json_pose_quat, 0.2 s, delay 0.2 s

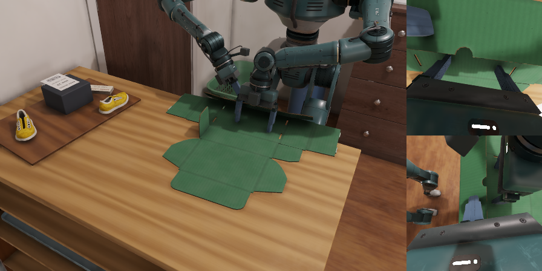R 419 -54 52, 10 63 -77, 91 26 33, 0. L 489 15 16, 18 -1 -98, 2 100 0, 101. Base. Camera 1384 319 653, -71 -38 -59, -48 88 1
{"right": {"position": [0.419, -0.054, 0.052], "rotation": [0.144, -0.526, -0.780, -0.306], "gripper": 0.000}, "left": {"position": [0.489, 0.015, 0.016], "rotation": [0.091, 0.010, 0.996, -0.002], "gripper": 0.101}, "base": [0.000, 0.000, 0.000]}

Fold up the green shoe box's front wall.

{"right": {"position": [0.423, -0.055, 0.049], "rotation": [0.140, -0.528, -0.779, -0.306]}, "left": {"position": [0.485, 0.015, 0.006], "rotation": [0.084, 0.011, 0.996, -0.005]}}
